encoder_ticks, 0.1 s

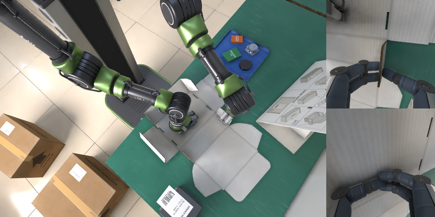R joints -21 8 74 -17 -82 -56, 518 -42 1, 21 40 -89, 8 90 42, 0, tips 0 -1 126, 12 5 127, -12 3 130. L joints -18 35 41 -27 -83 -73, 628 65 44, -2 -23 -97, 9 97 -23, 0, tips 0 10 130, 12 -7 131, -12 -7 131. Torso joints 688. Base. Camera 627 -229 846, -29 18 -94, 76 64 -11
1809,2140,2892,1852,1111,1411,0,0,-1,126,12,5,127,-12,3,130,1845,2451,2513,1746,1103,1220,0,0,10,130,12,-7,131,-12,-7,131,688,0,0,2048

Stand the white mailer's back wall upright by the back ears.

1810,2139,2880,1850,1124,1413,0,0,2,124,12,-1,127,-12,-2,128,1845,2453,2510,1746,1103,1220,0,0,4,124,12,-3,127,-12,-3,127,687,0,0,2048
